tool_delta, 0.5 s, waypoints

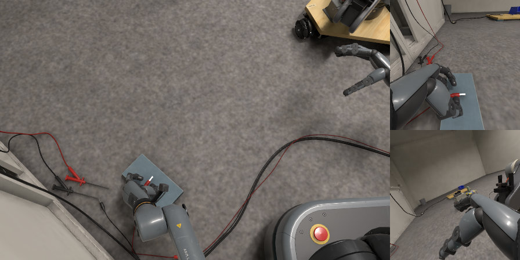R 418 760 479, -91 41 -1, -12 -23 97, 96, tips 17 -13 122, 29 106 124, 6 107 125, -18 107 121. L -135 1017 226, 29 84 45, 92 -11 -39, 14, tips 17 -25 108, 26 -68 109, 6 -44 75, -13 -41 67. Camera 1074, 1 93 37, 100 -2 0

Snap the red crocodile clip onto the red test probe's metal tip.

R500500500 L486488527501500498499t500500500i500501500m500500499r500500500
